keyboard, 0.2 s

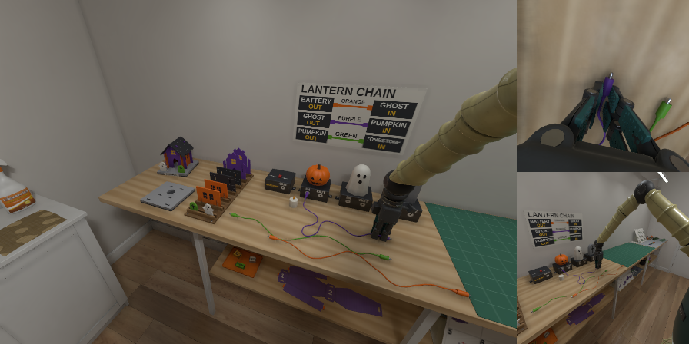R 456 595 579, 0 100 0, -38 0 -92, 12. Base. Camera 613, 0 49 87, 100 0 0

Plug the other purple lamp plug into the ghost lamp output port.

> a3 r36 w5 q5 x12
